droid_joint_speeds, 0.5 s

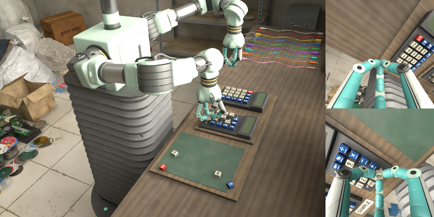R joints 105 17 -107 106 -105 89 54, 443 -32 58, 0 -1 -100, -100 -8 0, 17, tips 0 -18 132, 15 7 132, -13 7 132. L joints 107 61 -97 116 -117 115 -12, 425 315 122, 0 0 -100, 88 -48 -1, 0, tips 0 9 147, 7 -3 147, -6 -3 147. Torso joints 316. Base. Camera 769 -891 744, -43 70 -57, 88 47 -8

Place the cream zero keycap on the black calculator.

[-0.07, -0.25, 0.10, -0.19, -0.06, 0.10, 0.88, 0.99, 0.000, 0.000, 0.000, 0.000, 0.000, 0.000, 0.000, 0.000, 0.000, 0.00, -0.01, 0.00, 0.00, 0.00, 0.00, 0.01, 1.00, 0.000, 0.000, 0.000, 0.000, 0.000, 0.000, 0.000, 0.000, 0.000, 0.000, 0.000, 0.000, 0.000]
